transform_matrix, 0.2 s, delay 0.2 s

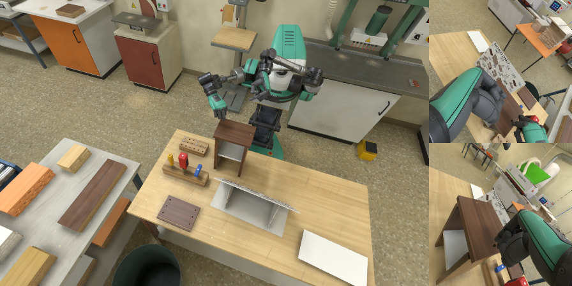R 644 -224 374, 20 24 -95, 61 73 31, 0, tips 21 44 80, 17 47 124, 6 44 74, -10 40 66, -22 39 60. L 600 -104 516, 64 -53 -56, -45 -84 29, 0, tips 21 -44 80, 18 -48 124, 6 -44 75, -10 -40 66, -22 -39 60. Base. Camera 1412 -24 1209, -58 -18 -80, -34 94 3
right matrix: -0.770 0.606 0.198 0.644 0.638 0.733 0.236 -0.224 -0.002 0.308 -0.951 0.374; gripper: 0.000; thumb: 0.021 0.044 0.080; index: 0.017 0.047 0.124; middle: 0.006 0.044 0.074; ring: -0.010 0.040 0.066; little: -0.022 0.039 0.060
left matrix: 0.627 -0.447 0.637 0.600 -0.063 -0.845 -0.531 -0.104 0.776 0.293 -0.558 0.516; gripper: 0.000; thumb: 0.021 -0.044 0.080; index: 0.018 -0.048 0.124; middle: 0.006 -0.044 0.075; ring: -0.010 -0.040 0.066; little: -0.022 -0.039 0.060
base: 0.000 0.000 0.000

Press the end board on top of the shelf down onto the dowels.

right matrix: -0.770 0.606 0.198 0.644 0.638 0.733 0.236 -0.224 -0.002 0.309 -0.951 0.374; index: 0.018 0.048 0.124; little: -0.022 0.038 0.060
left matrix: 0.607 -0.586 0.537 0.614 -0.354 -0.805 -0.477 -0.090 0.712 0.099 -0.696 0.513; thumb: 0.022 -0.045 0.080; ring: -0.010 -0.041 0.066
